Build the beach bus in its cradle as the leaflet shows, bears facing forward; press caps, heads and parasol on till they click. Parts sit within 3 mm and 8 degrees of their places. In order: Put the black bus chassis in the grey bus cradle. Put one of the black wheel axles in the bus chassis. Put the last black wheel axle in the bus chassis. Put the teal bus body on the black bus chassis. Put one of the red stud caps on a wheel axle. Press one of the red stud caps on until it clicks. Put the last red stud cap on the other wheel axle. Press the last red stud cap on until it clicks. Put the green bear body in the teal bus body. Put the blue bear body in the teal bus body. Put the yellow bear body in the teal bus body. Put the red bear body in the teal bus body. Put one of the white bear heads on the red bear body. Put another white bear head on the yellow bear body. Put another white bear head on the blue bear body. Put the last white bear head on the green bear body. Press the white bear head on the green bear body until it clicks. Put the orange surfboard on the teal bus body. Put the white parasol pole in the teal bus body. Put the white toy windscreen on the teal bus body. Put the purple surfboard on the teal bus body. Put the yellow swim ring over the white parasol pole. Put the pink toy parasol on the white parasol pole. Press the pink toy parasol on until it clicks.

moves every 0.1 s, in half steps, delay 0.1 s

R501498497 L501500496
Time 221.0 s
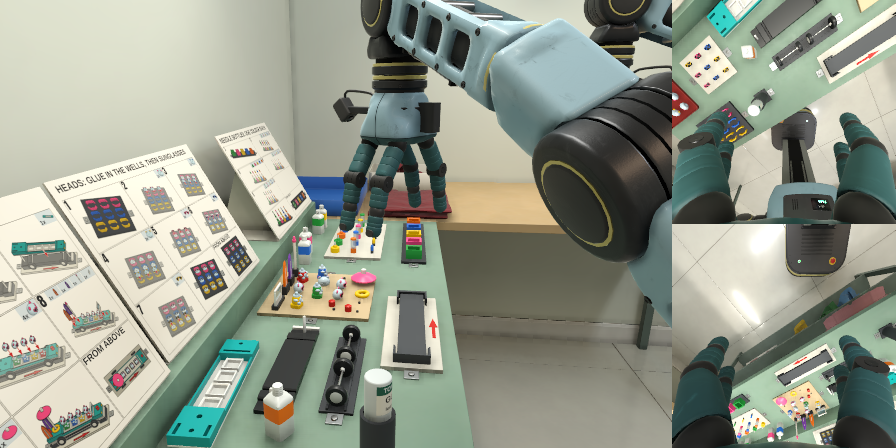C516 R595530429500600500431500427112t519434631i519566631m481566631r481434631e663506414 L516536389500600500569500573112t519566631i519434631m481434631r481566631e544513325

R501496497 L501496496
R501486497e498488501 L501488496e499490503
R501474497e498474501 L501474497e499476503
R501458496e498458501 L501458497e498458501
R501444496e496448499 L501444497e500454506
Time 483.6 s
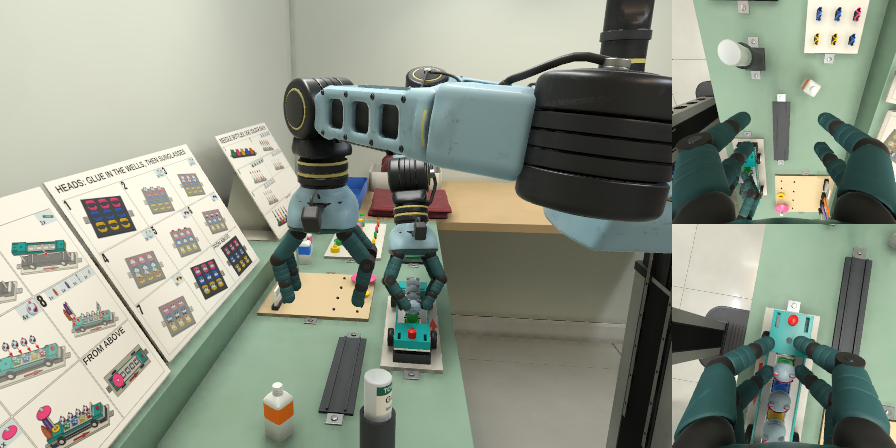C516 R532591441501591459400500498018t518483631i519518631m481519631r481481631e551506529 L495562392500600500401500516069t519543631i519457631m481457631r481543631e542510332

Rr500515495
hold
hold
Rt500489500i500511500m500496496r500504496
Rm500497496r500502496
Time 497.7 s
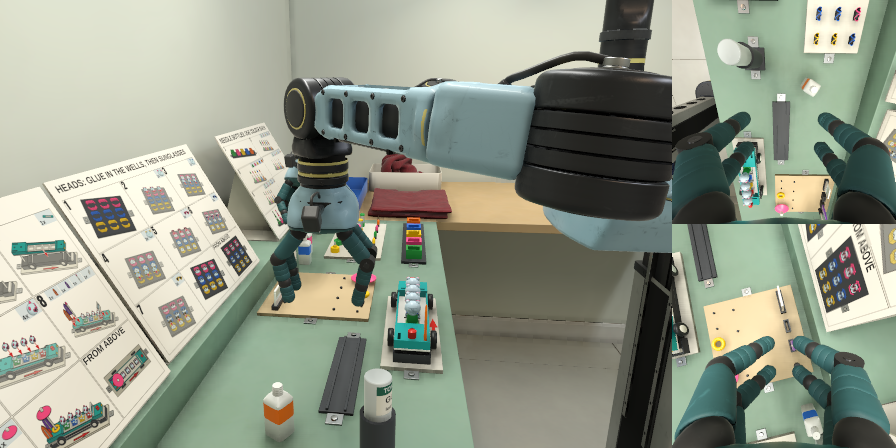C516 R475575516483590459408501540018t518483631i519517631m481517631r481483631e560514544 L495562393500600500401500516069t519543631i519457631m481457631r481543631e542510332

R489528517
hold
hold
hold
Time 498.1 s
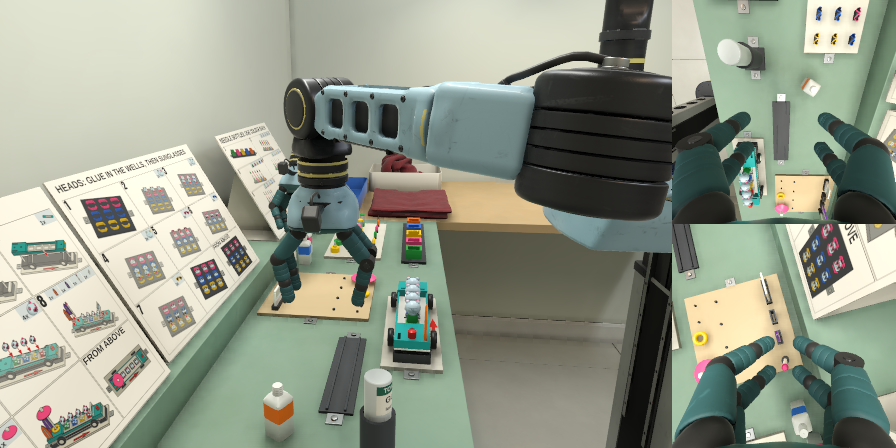C516 R473578518482590459409501541018t518483631i519517631m481517631r481483631e559516543 L495562393500600500401500516069t519543631i519457631m481457631r481543631e542510332

hold
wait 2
R502512499501498502500
R502526499503498501500
R502538499
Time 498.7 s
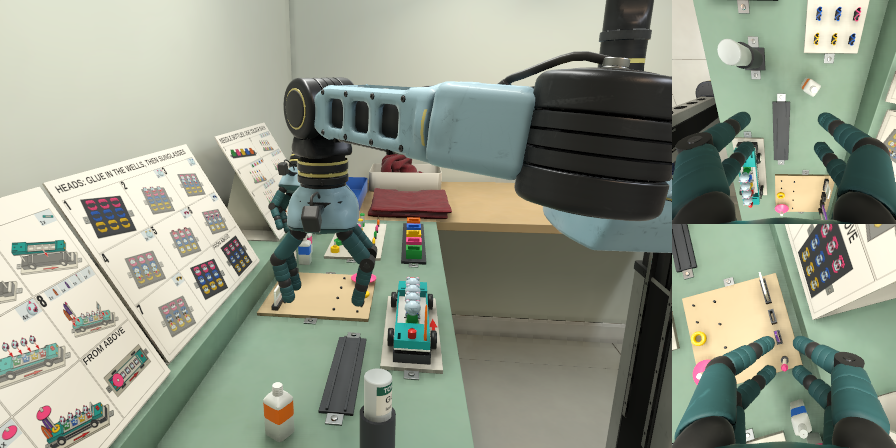C516 R473580518482590460409500541018t518483631i519517631m481517631r481483631e559517543 L495562392500600500401500516069t519543631i519457631m481457631r481543631e542510332

R502542499
R502540499
R502536499e494512489
R504524499
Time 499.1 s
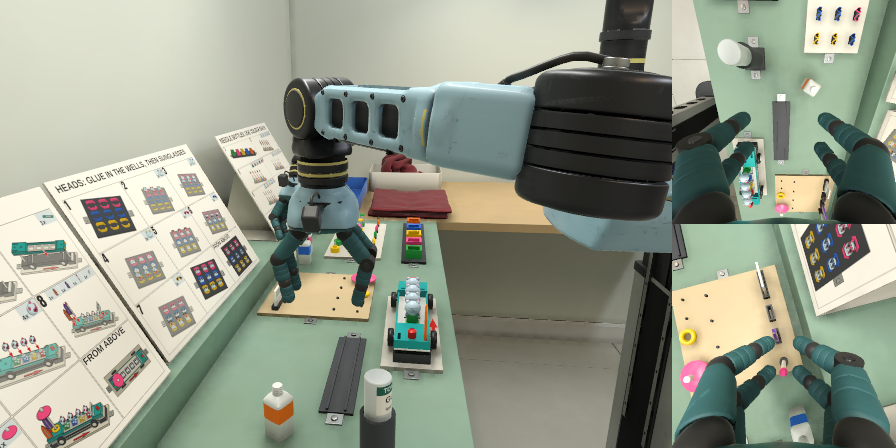C516 R473587518482590460409500541018t518483631i519517631m481517631r481483631e558520542 L495562393500600500401500516069t519543631i519457631m481457631r481543631e542510332

hold
hold
Rt500506500i500495500m500495500r500506500
hold
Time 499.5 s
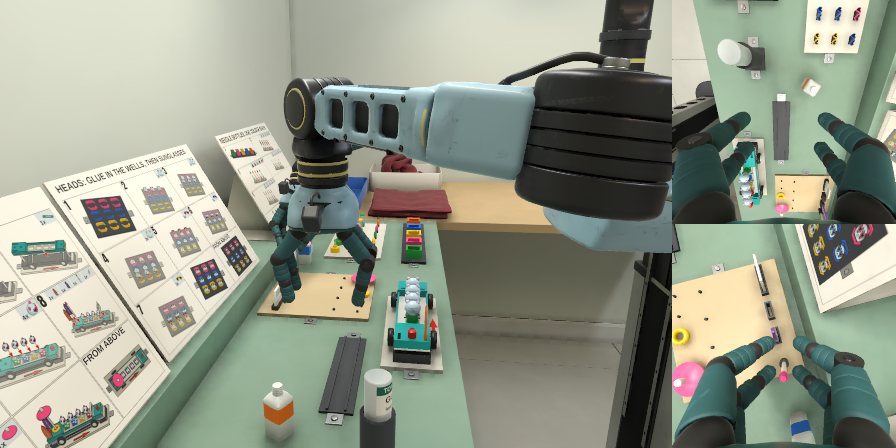C516 R473589518482590460409500541018t518483631i519517631m481517631r481483631e558520541 L495562392500600500401500516069t519543631i519457631m481457631r481543631e542510332

Rt500506500i500495500m500495500r500506500
Rt500506500i500495500m500495500r500506500
Rt500506500i500495500m500495500r500506500
Rt500506500i500495500m500495500r500506500
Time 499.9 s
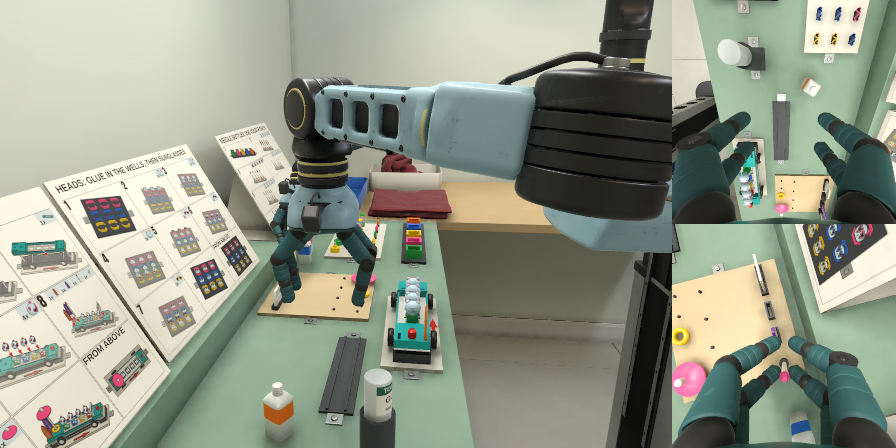C516 R473589518482590460409500541003t518491632i519511631m481511631r481490632e558520541 L495562392500600500401500516069t519543631i519457631m481457631r481543631e542510332

Ri500495500m500500499r500501499
Rt500502498i500497498m500495497r500506497
Rt500506496i500490495m500488495r500513494
Rt500503498i500496497m500493498r500507497
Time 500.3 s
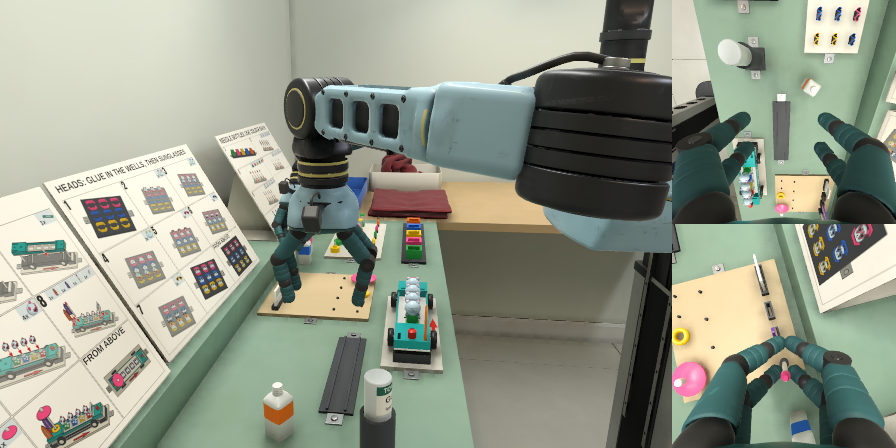C516 R473589518482590460409500541000t518495631i519508631m481511631r481491632e558520541 L495562392500600500401500516069t519543631i519457631m481457631r481543631e542510332

hold
hold
R502478499
R505456496
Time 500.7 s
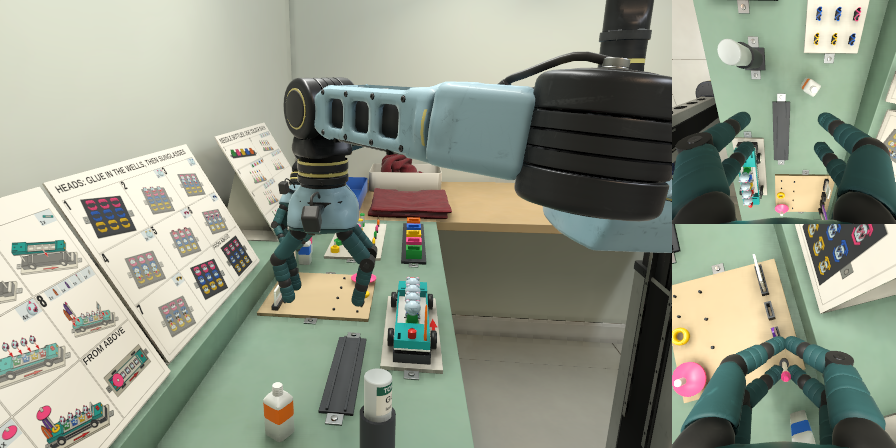C516 R473588518482590460409500541000t518495631i519508630m481511632r481492631e558519542 L495562393500600500401500516069t519543631i519457631m481457631r481543631e542510332

R515434482
R527426463
R545434435
R561452408
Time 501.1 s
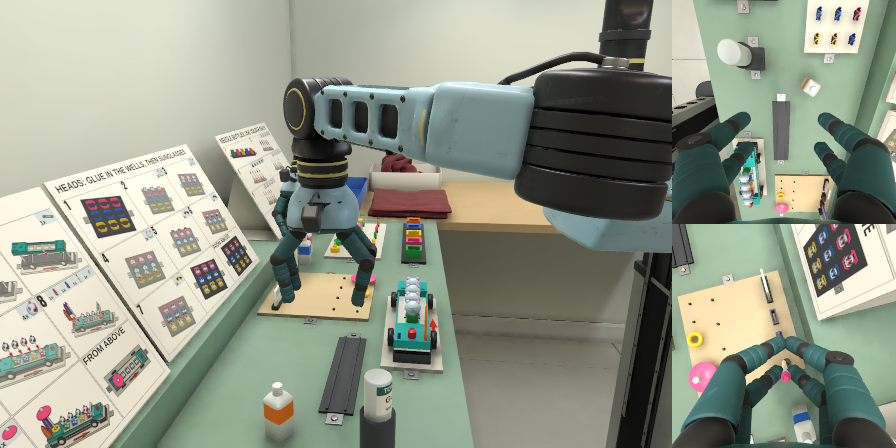C516 R476579514482590461409499541000t518495631i519508630m481511632r481492631e562513545 L495562393500600500401500516069t519543631i519457631m481457631r481543631e542510332

R573474391t500502499
R579488382e522468513
R580496380e512470504
R582498379e502470495
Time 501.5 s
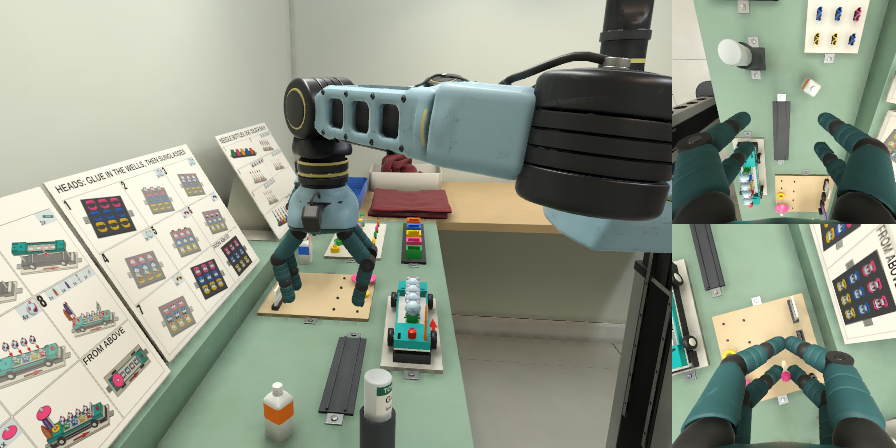C516 R487574497481590461409499541000t518495631i519508630m481511632r481492631e566507549 L495562393500600500401500516069t519543631i519457631m481457631r481543631e542510332

R580500380e496472489
R580500380e486472479
R580500380e479472471
R580500380e475470465
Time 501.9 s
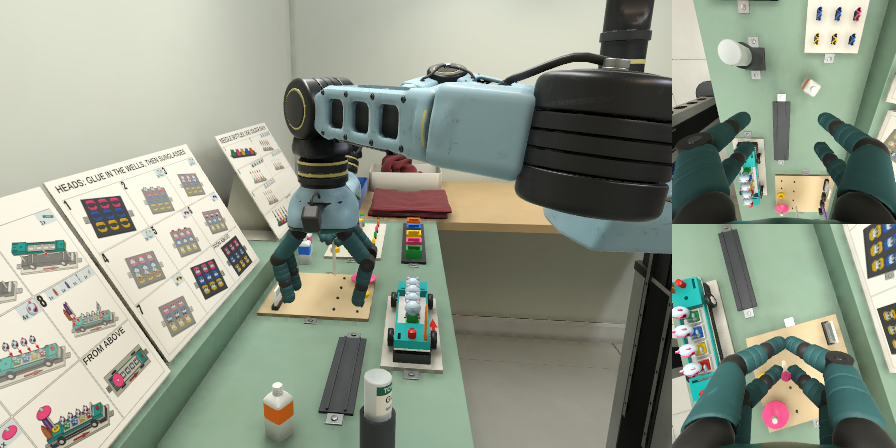C516 R500574477481590461409499541000t518495631i519508630m481511632r481492631e565501546 L495562392500600500401500516069t519543631i519457631m481457631r481543631e542510332

R580500380e469468456
R581500382e465464444
R581498382e464462434
R581500382e462462424
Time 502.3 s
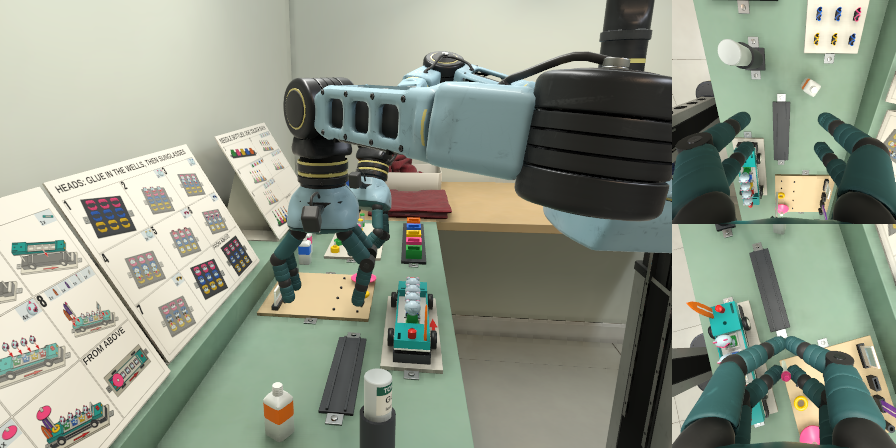C516 R513574457482590461409499541000t518495631i519508630m481511632r481492631e560495537 L495562392500600500401500516069t519543631i519457631m481457631r481543631e542510332

R577502388t500501499e463468420
R570506398e467474419
R556512418e472484429
R541518443i500497499e479494446
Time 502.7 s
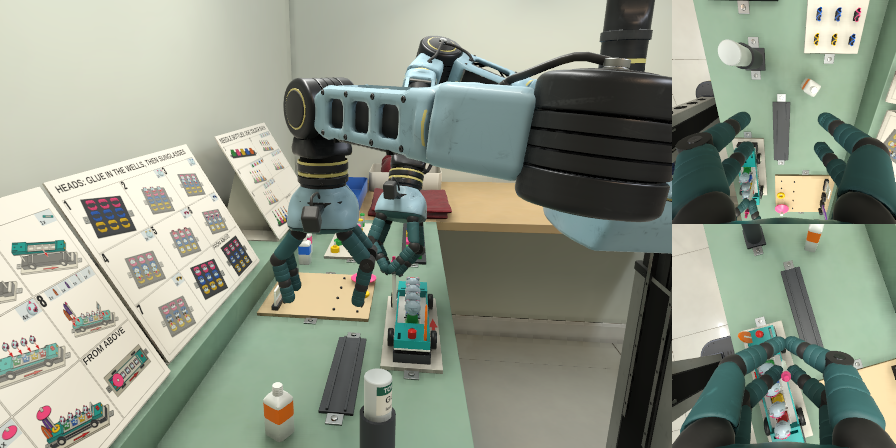C516 R526575436482590461409499541000t518494630i519508630m481511632r481492631e554490523 L495562392500600500401500516069t519543631i519457631m481457631r481543631e542510332

R525514468e487500469
Re493502487
R506502498
hold
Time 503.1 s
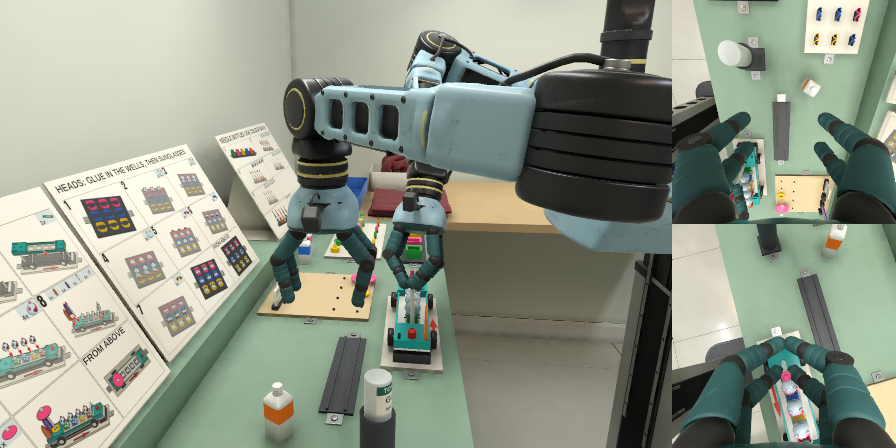C516 R528577432482590461409500541000t518494630i519508630m481511632r481492631e552489519 L495562392500600500401500516069t519543631i519457631m481457631r481543631e542510332

hold
R503500501498500501500
hold
Rt500502500
R503498501
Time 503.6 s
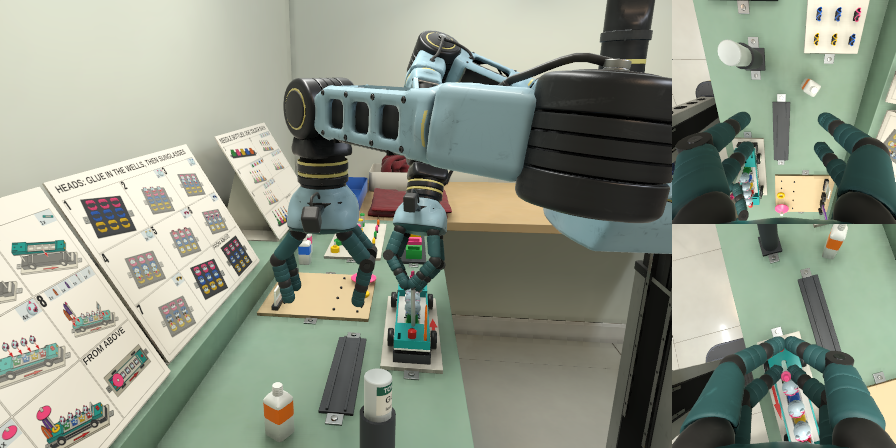C516 R529577432482590460409500541000t518494630i519508630m481511632r481492631e552490519 L495562392500600500401500516069t519543631i519457631m481457631r481543631e542510332

R503500501501500502500
R504502501502500506500
R506506500503500508500t500503499i500496499
R506508500
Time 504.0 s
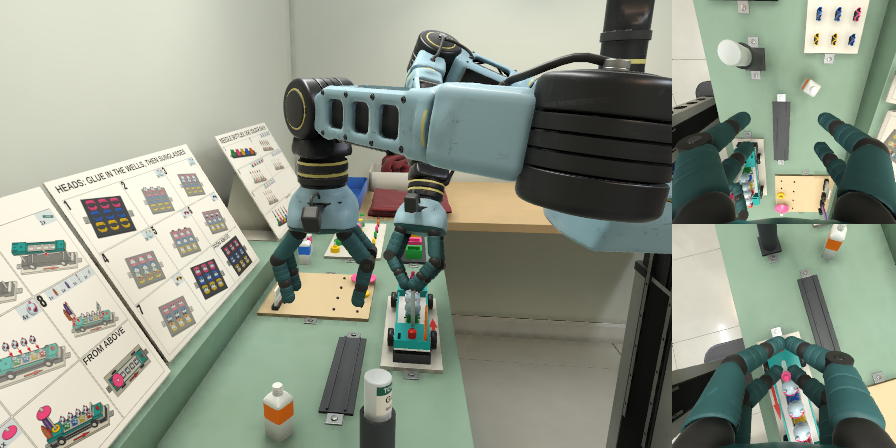C516 R529578432480590461409498541000t518495631i519508631m481511632r481492631e552489518 L495562392500600500401500516069t519543631i519457631m481457631r481543631e542510332

R504510501
R503510501
R501508502
hold
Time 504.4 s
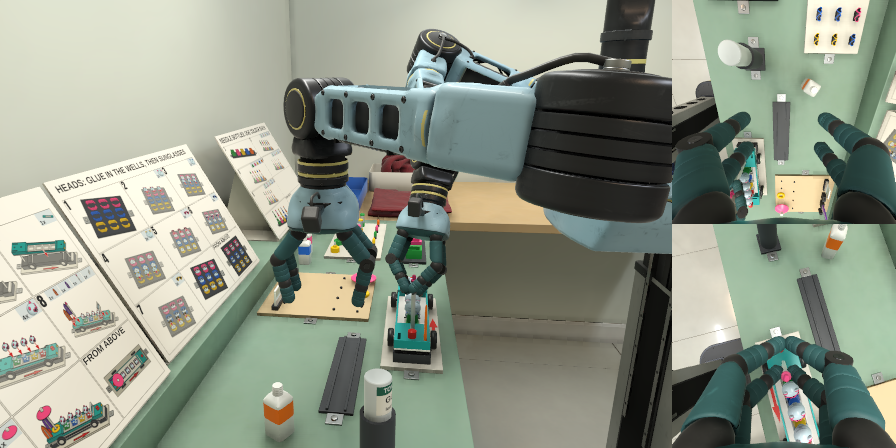C516 R529579432479590461409496541000t518495631i519508631m481511632r481492631e552489517 L495562392500600500401500516069t519543631i519457631m481457631r481543631e542510332

R503504501t500502499
hold
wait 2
R501496502
R501490502i500497498
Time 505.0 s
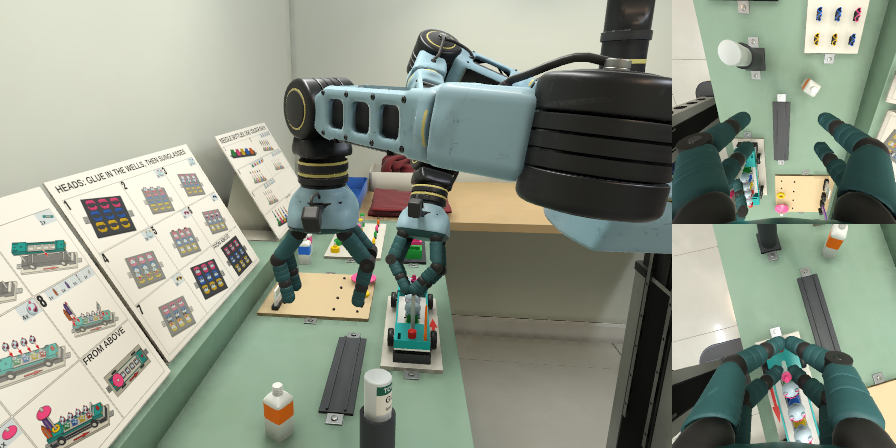C516 R529579432479590461409496541000t518495631i519508631m481511632r481492631e552489517 L495562392500600500401500516069t519543631i519457631m481457631r481543631e542510332

R503488501t500502499
hold
hold
R503498501
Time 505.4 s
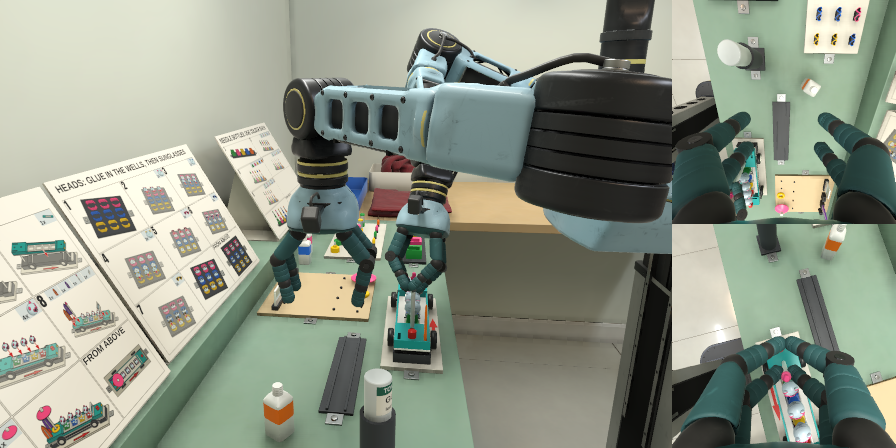C516 R529578432479590461409496541000t518495631i519508630m481511632r481492631e552489518 L495562392500600500401500516069t519543631i519457631m481457631r481543631e542510332

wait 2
R501502502
R501506502
R503508501
R503508501
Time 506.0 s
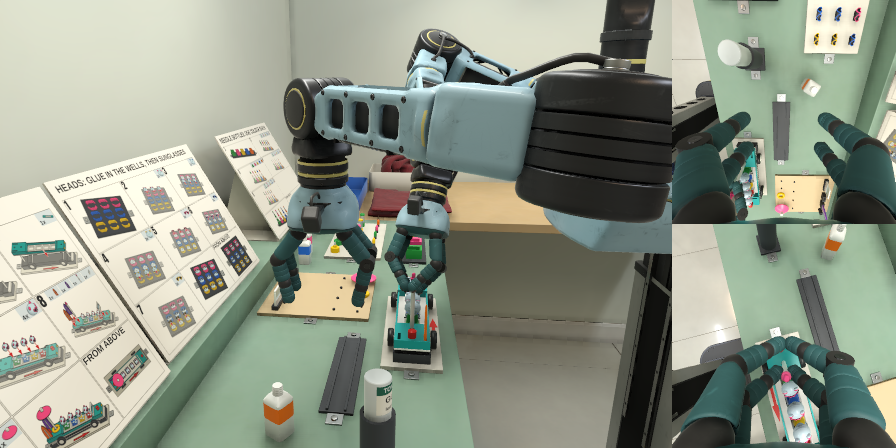C516 R529579432479590461409496541000t518495631i519508630m481511632r481492631e552489517 L495562392500600500401500516069t519543631i519457631m481457631r481543631e542510332

R503508501
R503508501
hold
hold
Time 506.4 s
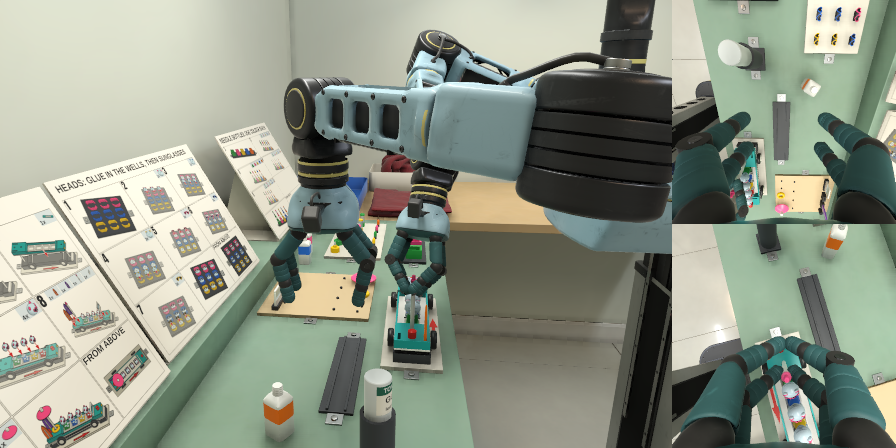C516 R529579432479590461409496541000t518495631i519508630m481511632r481492631e551490517 L495562392500600500401500516069t519543631i519457631m481457631r481543631e542510332

hold
R501496504
R501488504e504490501
R503488501
R503490501
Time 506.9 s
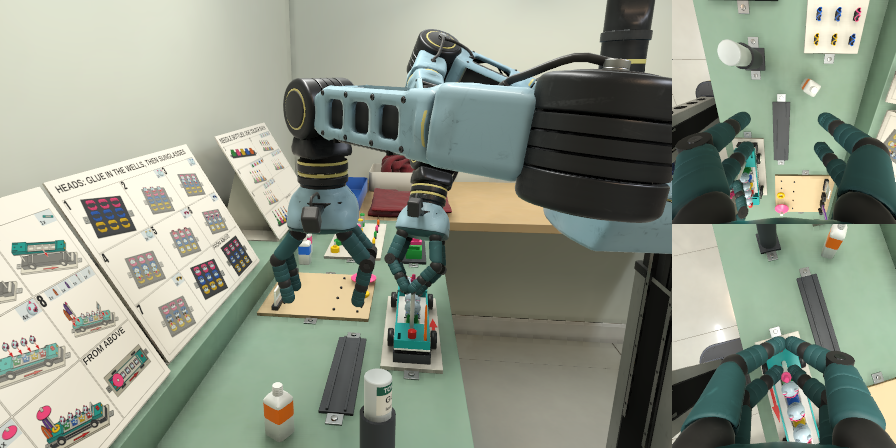C516 R529578432479590461409496541000t518495631i519508630m481511632r481492631e552488517 L494562392500600500401500516069t519543631i519457631m481457631r481543631e542510332

hold
hold
hold
R503502501502500499500
R503504501504500499500
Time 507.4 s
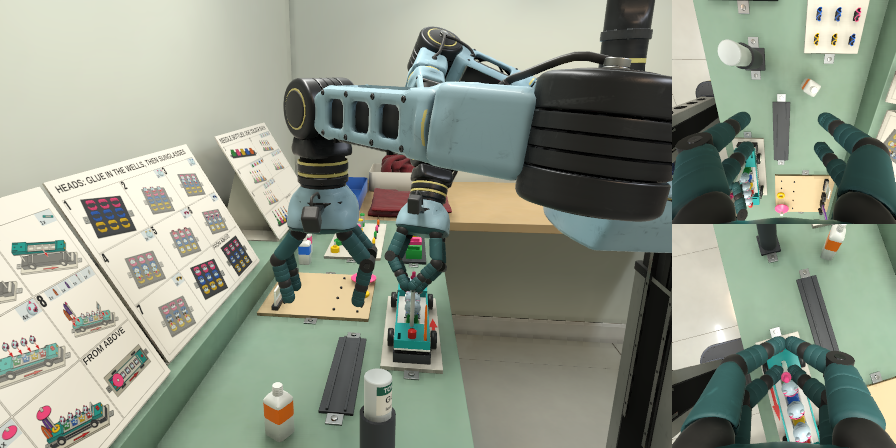C516 R529578432479590461409496541000t518495631i519508630m481511632r481492631e552488517 L495562392500600500401500516069t519543631i519457631m481457631r481543631e542510332

R502506499
R503508501
R503510501
R503510501
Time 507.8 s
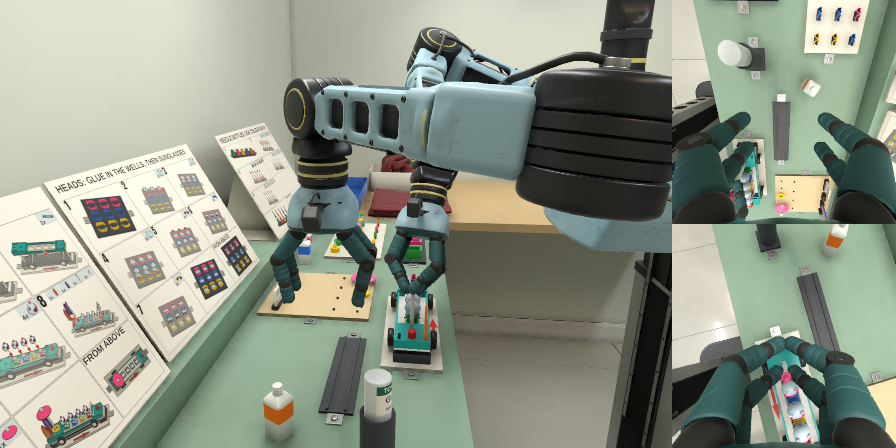C516 R529579432480590463409496541000t518495631i519508630m481511632r481492631e551488516 L495562392500600500401500516069t519543631i519457631m481457631r481543631e542510332

hold
hold
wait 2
R501506504
R501510504
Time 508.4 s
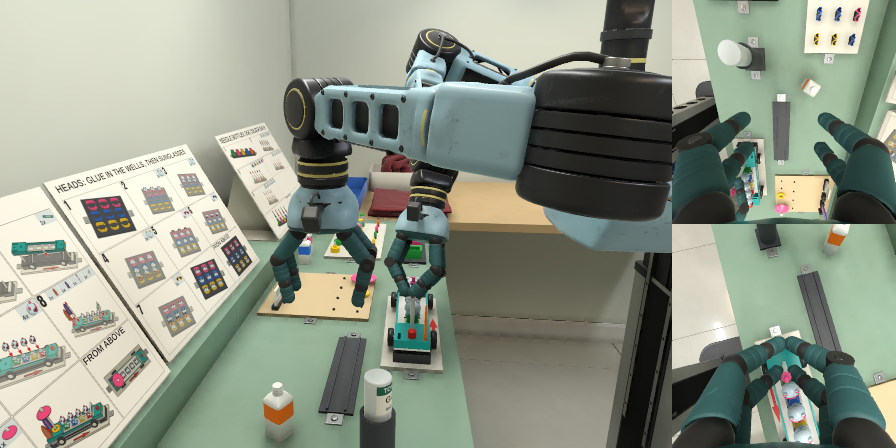C516 R529580432480590462409496541000t518495631i519508630m481511632r481492631e551489516 L495562392500600500401500516069t519543631i519457631m481457631r481543631e542510332

R503512501
R503510501
hold
hold
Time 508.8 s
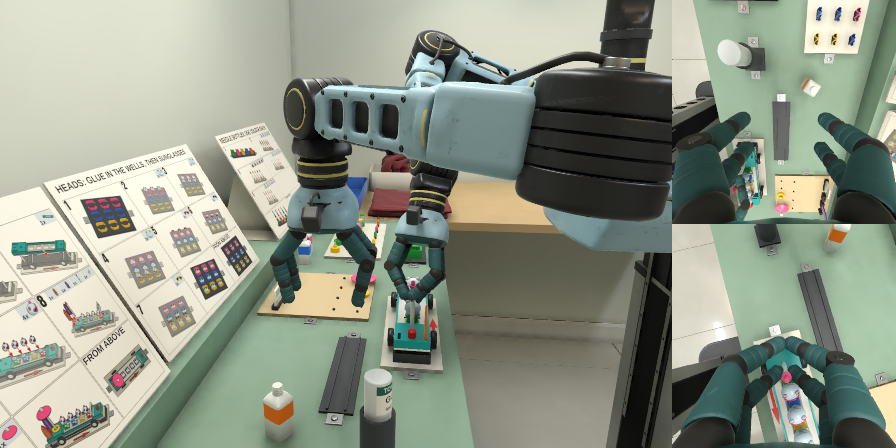C516 R529582432480590463409496541000t518495631i519508630m481511632r481492631e550490515 L495562392500600500401500516069t519543631i519457631m481457631r481543631e542510332

hold
R503500501
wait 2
Rt500500499i500498499m500494497r500505498
Rt500495500i500503500m500499498r500499499
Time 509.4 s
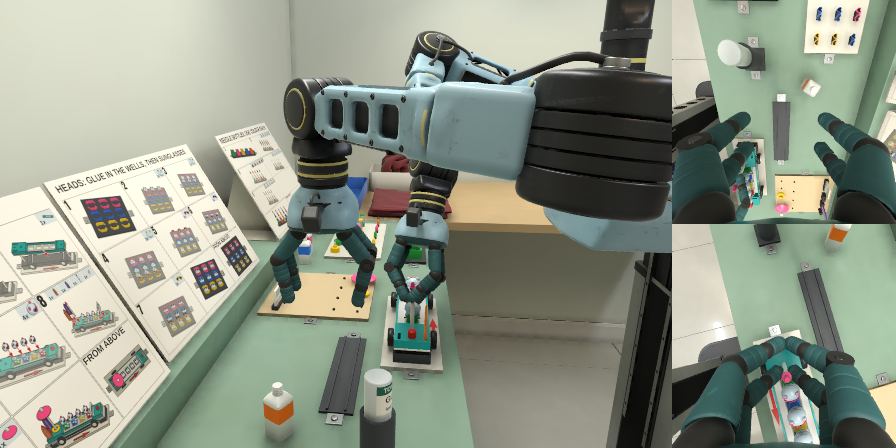C516 R529582432480590463409496541000t518495630i519508630m481511632r481492631e550490515 L495562392500600500401500516069t519543631i519457631m481457631r481543631e542510332

Rt500489501i500508501m500504499r500493500
Rt500489501i500509501m500506500r500491500
Rr500492500
Rr500496500
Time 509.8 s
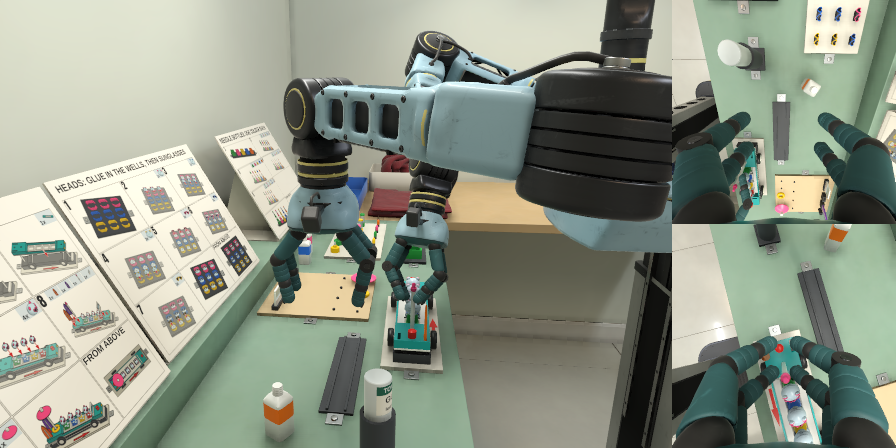C516 R529582432480590463409496541016t518483631i519516631m481516631r481484631e550490515 L495562392500600500401500516069t519543631i519457631m481457631r481543631e542510332

Ri500501500
hold
hold
hold
R503480501
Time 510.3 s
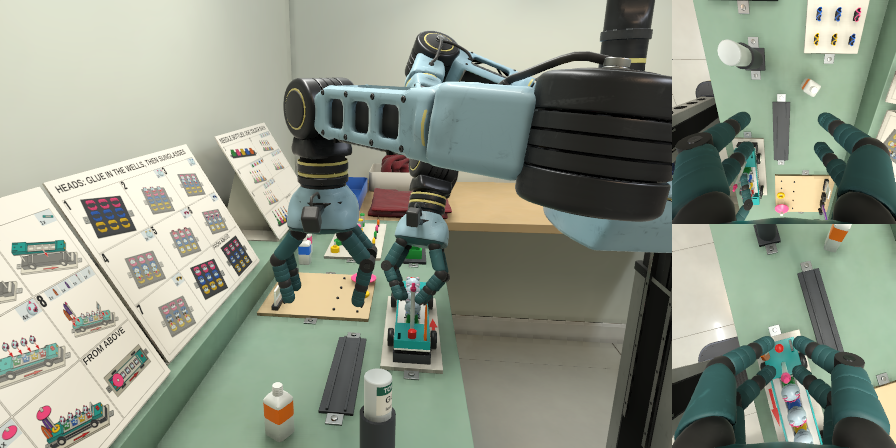C516 R529582432480590463409496541018t518482631i519517631m481517631r481483631e550490515 L495562392500600500401500516069t519543631i519457631m481457631r481543631e542510332

R503460501
R501440504500502500500
R496436508499506498500
R478448521499516498500
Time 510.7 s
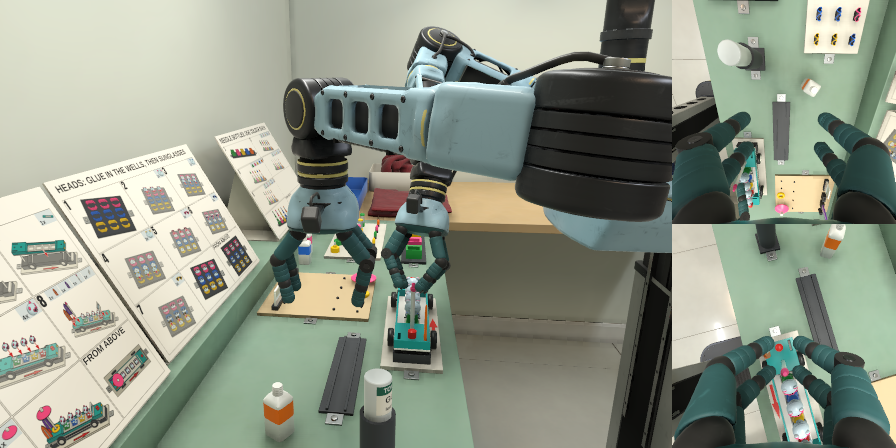C516 R529574432479590463409496542018t518482631i519517631m481517631r481483631e553487518 L495562392500600500401500516069t519543631i519457631m481457631r481543631e542510332

R456468537499526498500t500495500i500506500m500506500r500494500
R433486556502536499500t500483500i500518500m500518500r500482500e514492522
R417494570501542497500t500483500e513498523
R407496578501546497500
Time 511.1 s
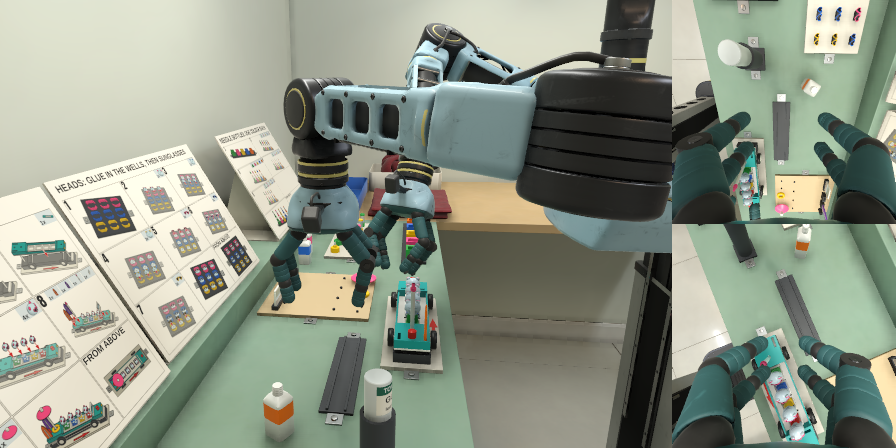C516 R519571440474591467418498557045t518469632i519530632m481530632r481470631e556485522 L495562392500600500401500516069t519543631i519457631m481457631r481543631e542510332

R404498581501546497500r500494500
R403500584502546499500
R402500582502546499500
R400500583502548499500i500501500
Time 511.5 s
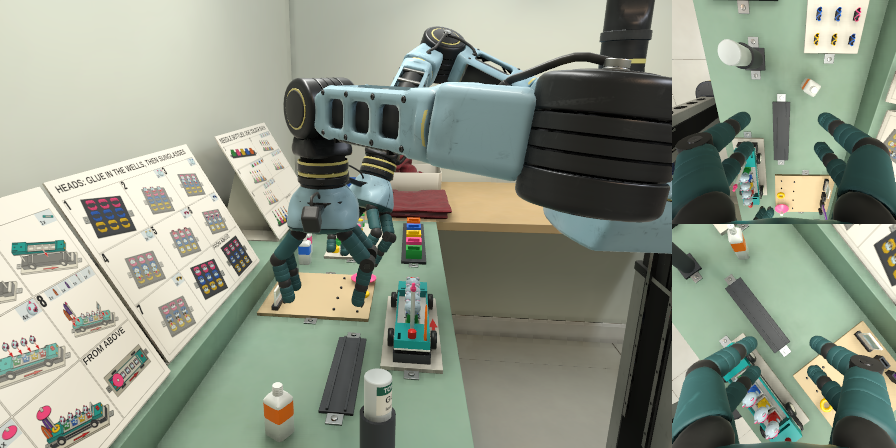C516 R500570455468592476439499579054t518465631i519535631m481535631r481465631e556488526 L495562392500600500401500516069t519543631i519457631m481457631r481543631e542510332

R400498583500548500500
R400498583500548500500
R402498582500546500500e485518488
R402500582502546499500
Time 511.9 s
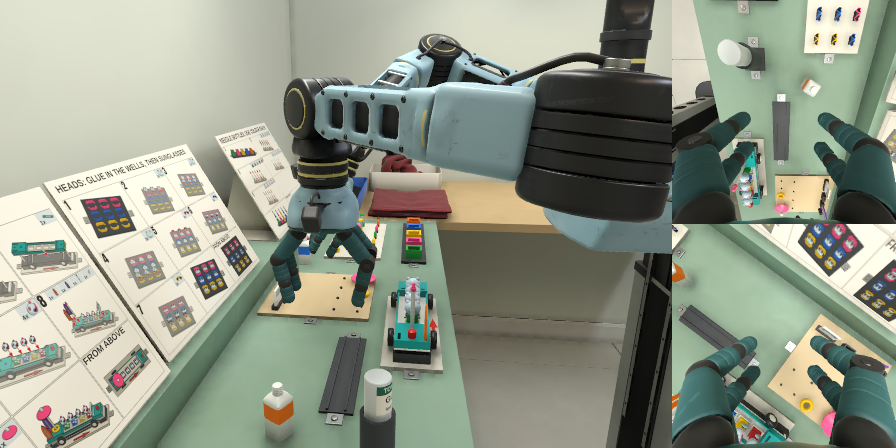C516 R482571469464592485462500593054t518464631i519535631m481535631r481465631e555491527 L495562392500600500401500516069t519543631i519457631m481457631r481543631e542510332

R403502579502546499500
R413514572500546500500
R428530560500546500500
R449550542501542502500e471548472
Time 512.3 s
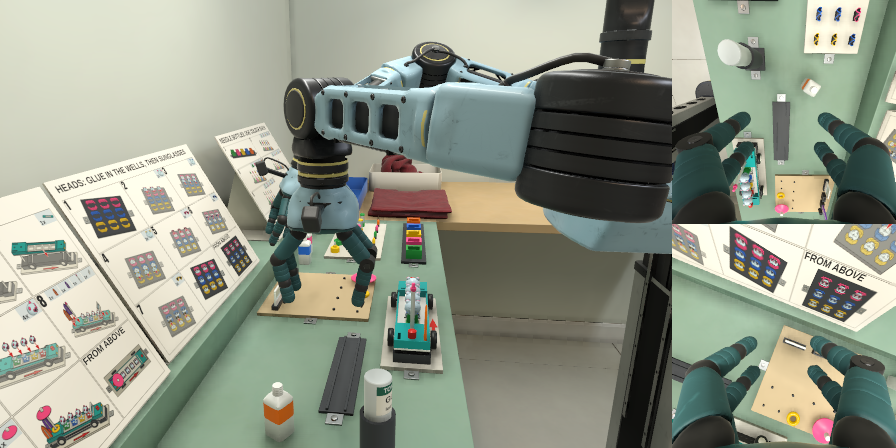C516 R469573480463593494485500599055t518464631i519535631m481535631r481464631e551496523 L495562392500600500401500516069t519543631i519457631m481457631r481543631e542510332

R469564526501540502500e474552475
R485576512501536502500e476554475
R496580506500532500500e480560480
R502572499500526500500
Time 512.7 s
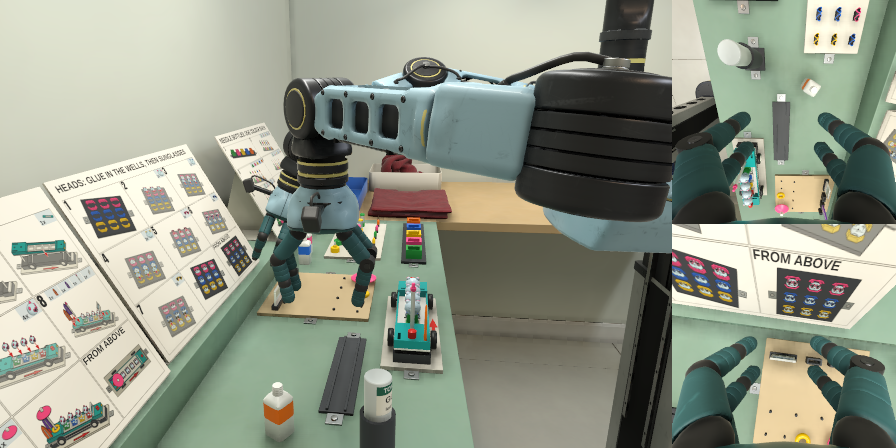C516 R465586484463593503509500600055t518464631i519535631m481535631r481464631e547505519 L495562392500600500401500516069t519543631i519457631m481457631r481543631e542510332

R504558499500520500500
R504536499501512502500
R504518499501506502500
hold
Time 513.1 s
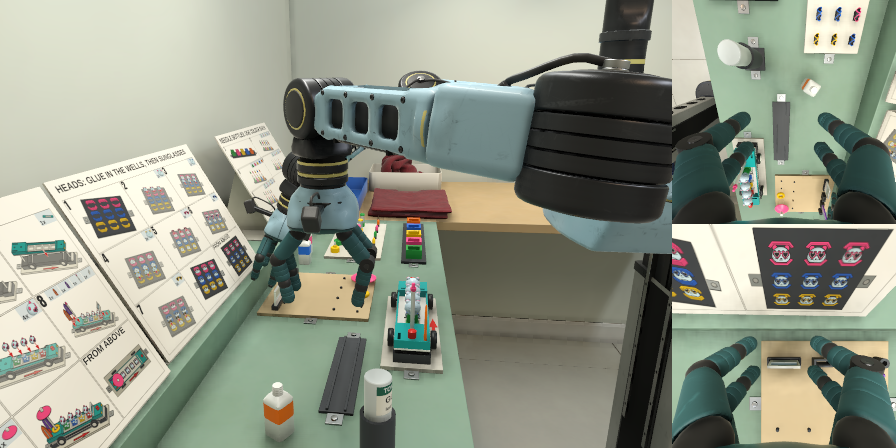C516 R465592483463593506516500599055t518464631i519535631m481535631r481464631e545510517 L495562392500600500401500516069t519543631i519457631m481457631r481543631e542510332

R503500501
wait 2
R503514501
R504528501
R504538501
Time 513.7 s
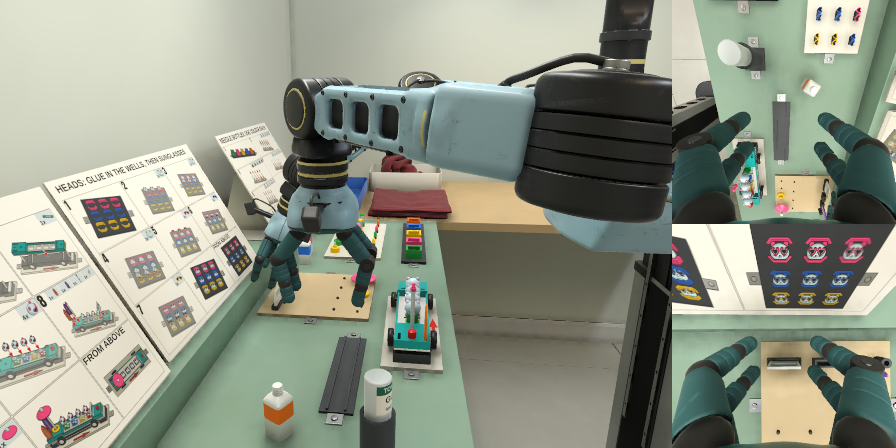C516 R465593483463593506516500599055t518464631i519535631m481535631r481464631e545511516 L495562392500600500401500516069t519543631i519457631m481457631r481543631e542510332

R503536501
R503524501
R503512501
Re501512504
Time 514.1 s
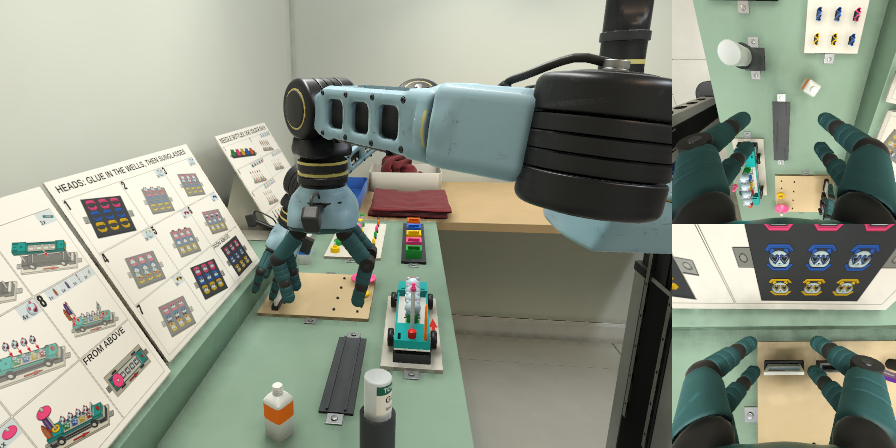C516 R465599483463593506516500599055t518464631i519535631m481535631r481464631e544514515 L494562392500600500401500516069t519543631i519457631m481457631r481543631e542510332

Rt500505500i500495500m500495500r500505500
hold
Rt500505500i500495500m500495500r500505500
Rt500501500i500498500m500498500r500502500
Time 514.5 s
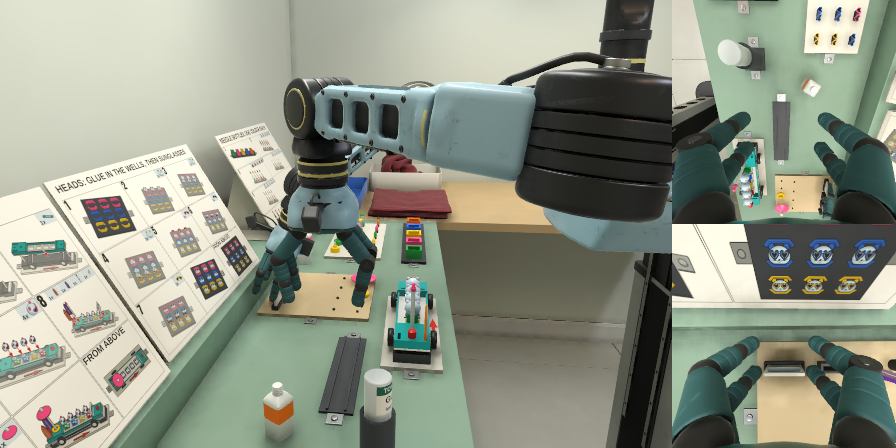C516 R465599483463593506516500599047t518469631i519532631m481531631r481468631e545515516 L495562392500600500401500516069t519543631i519457631m481457631r481543631e542510332

Rt500505499i500492499m500492499r500508499
Rt500510498i500485497m500485497r500515497
Rt500513496i500480494m500479494r500521494
Rt500498501i500504501m500499500r500501500
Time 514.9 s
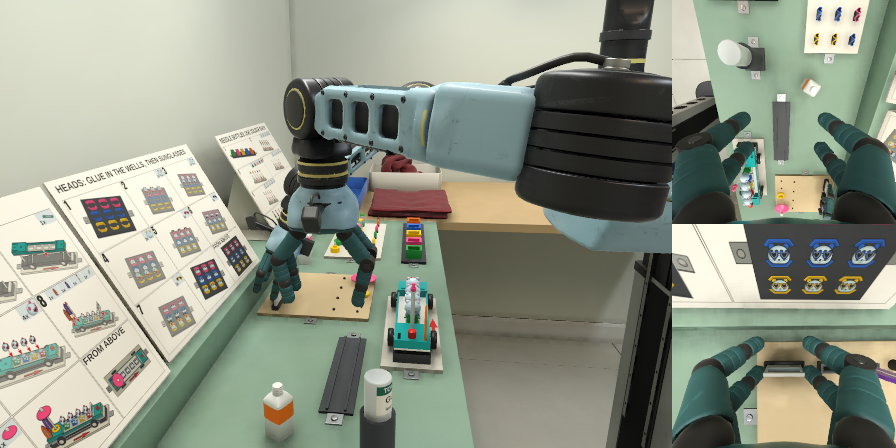C516 R465599483463593506516500599029t518476630i519521630m481528631r481471631e545515516 L495562392500600500401500516069t519543631i519457631m481457631r481543631e542510332

Rt500493502r500501500
hold
hold
Ri500502500r500503499
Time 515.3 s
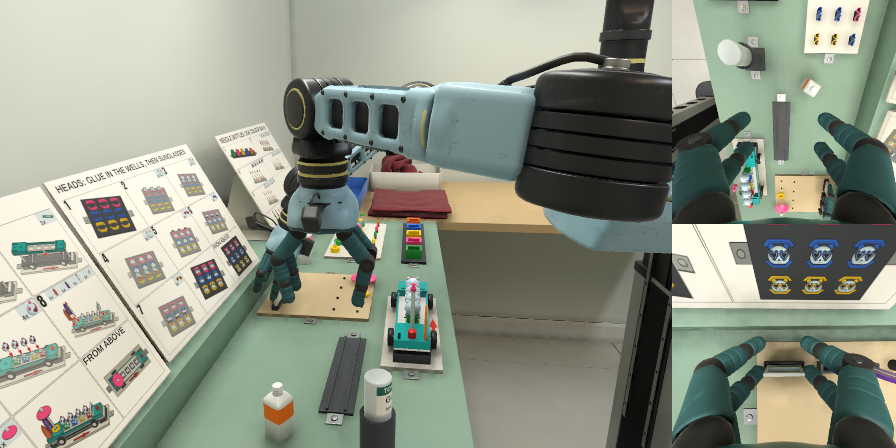C516 R465599483463593506516500599038t518472631i519527631m481530632r481470631e545515516 L495562392500600500401500516069t519543631i519457631m481457631r481543631e542510332

Rm500497499
R504490501500502500500r500504499
R507472502500504500500
R515454501500514500500m500496499r500504500
R527442499500524500500
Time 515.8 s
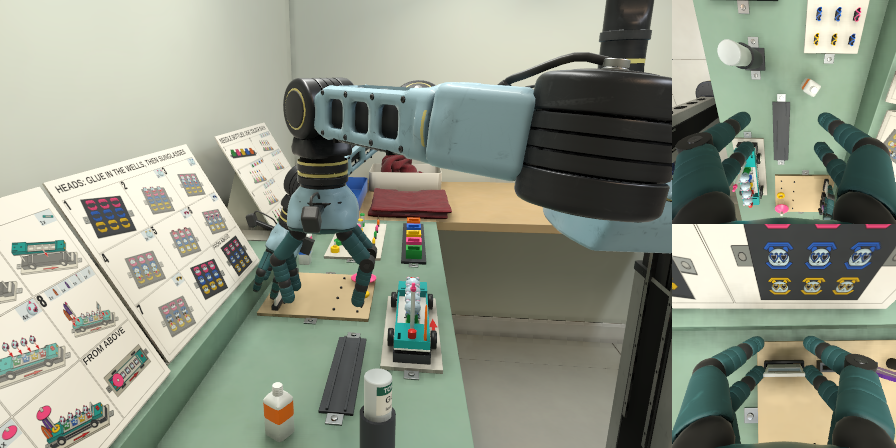C516 R465597483463593506517500598040t518472631i519528631m481530631r481470631e545512517 L494562392500600500401500516069t519543631i519457631m481457631r481543631e542510332

R540440498500536500500r500505500
R554444498500544500500
R565456498500548500500m500495500
R570470498499548498500r500505499
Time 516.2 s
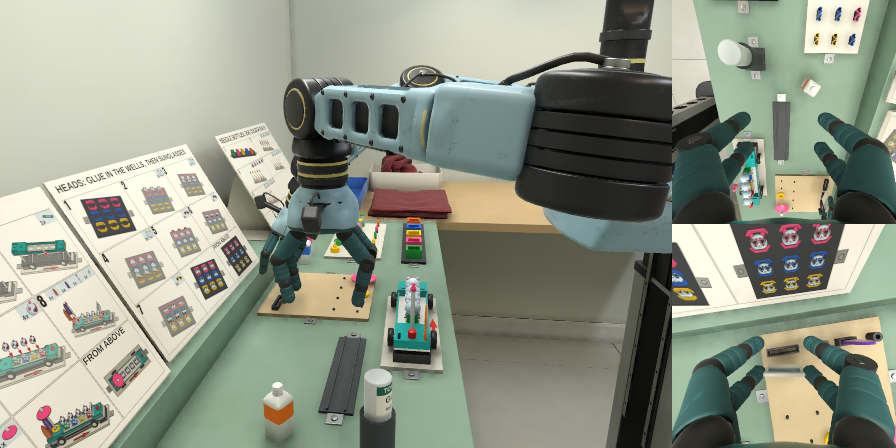C516 R472587483464592514537501593040t518472631i519528631m481530631r481471632e547503519 L495562392500600500401500516069t519543631i519457631m481457631r481543631e542510332

R573482497499548498500
R580490497499548498500r500506499
R584496497501550497500m500494499e508470493
R587498499501550497500e507472491
